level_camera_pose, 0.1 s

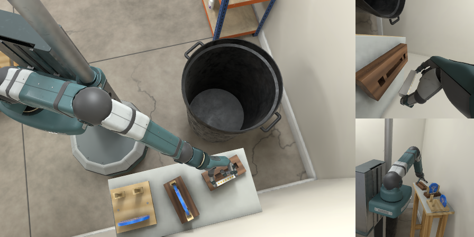R 179 1023 32, 35 62 -70, 90 0 44, 52, tips 15 1 124, 15 93 126, 6 44 71. Base. Camera 1994, -1 97 26, 100 1 0
R545756258535562430590500544052t500500500i500500500m500500500 B500500500

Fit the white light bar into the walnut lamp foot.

R545756258535562430590500544038t500502500i500498500 B530501540
